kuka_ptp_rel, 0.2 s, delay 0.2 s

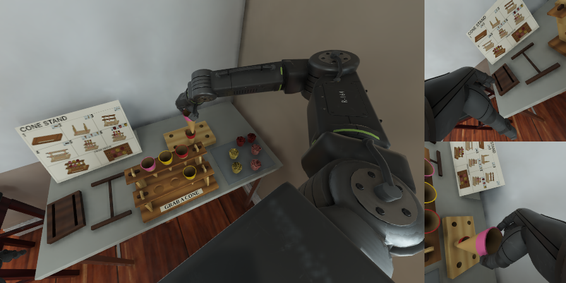R joints 93 59 -102 113 52 -56 34, 554 -238 351, 15 -28 -95, 89 46 0, 31, tips 13 8 105, 12 68 106, 5 36 58, -8 34 52, -18 33 47. L joints -32 56 19 134 40 -65 30, 376 349 262, 0 0 -100, -100 0 0, 81, tips 13 10 103, 18 -89 104, 3 -89 105, -11 -90 102, -24 -88 86. Torso joints 931. Base. Head -34 52. Camera 115 -42 774, 51 -35 -78, -57 -82 0

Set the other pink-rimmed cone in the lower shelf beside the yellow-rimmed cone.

R: PTP_REL {A1 0.45, A2 -3.29, A3 -0.92, A4 4.79, A5 -1.66, A6 -1.23, A7 2.62}
R: GRIP(16.5)
L: PTP_REL {A1 -0.01, A2 0.32, A3 0.74, A4 0.44, A5 0.68, A6 -0.62, A7 0.12}
SET_torso({t1 -4.7})
